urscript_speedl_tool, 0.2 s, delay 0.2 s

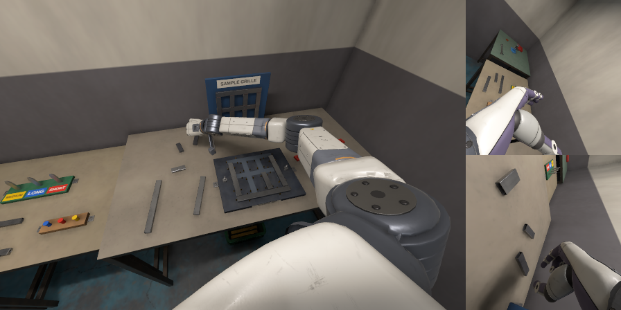R -173 566 665, -1 68 73, -100 0 -2, 17, tips 15 24 124, 15 69 126, 6 44 75, -10 40 66, -22 39 59. L -459 181 231, -10 10 99, 97 -20 12, 96, tips 15 12 123, 21 -106 124, 4 -106 125, -13 -107 122, -28 -104 102. Base. Head -37 48. Camera 644, 0 74 67, 100 0 0

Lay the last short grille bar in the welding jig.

speedl(in_tool([0.017, 0.045, 0.079, 0.00, -0.02, 0.03]), a=5) # right
rq_move(198) # right
set_thumb([0.000, 0.000, 0.000]) # right
set_index([0.000, 0.000, 0.000]) # right
set_middle([0.000, 0.000, 0.000]) # right
set_ring([0.000, 0.000, 0.000]) # right
set_little([0.000, 0.000, 0.000]) # right
speedl(in_tool([0.000, 0.000, 0.000, 0.00, 0.00, 0.00]), a=5) # left
rq_move(0) # left
set_thumb([0.000, 0.000, 0.000]) # left
set_index([0.000, 0.000, 0.000]) # left
set_middle([0.000, 0.000, 0.000]) # left
set_ring([0.000, 0.000, 0.000]) # left
set_little([0.000, 0.000, 0.000]) # left
set_base([0.000, 0.000, 0.00])
set_head([0.00, 0.00])
